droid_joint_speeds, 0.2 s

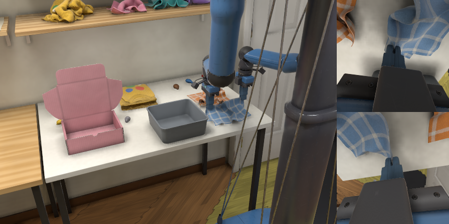R joints -16 3 84 0 -87 -74, 435 -113 840, 0 0 -100, 100 -1 0, 3. L joints -22 5 79 0 -84 -71, 436 73 830, 0 0 -100, -100 5 0, 3. Torso joints 817. Base. Camera -831 763 1584, 82 -31 -48, -37 -93 -3

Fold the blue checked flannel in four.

[-0.05, -0.24, 0.63, -0.02, -0.33, 0.04, 0.96, 0.01, -0.28, 0.71, -0.02, -0.39, 0.08, 1.00, 0.000, 0.000, 0.000, 0.00]
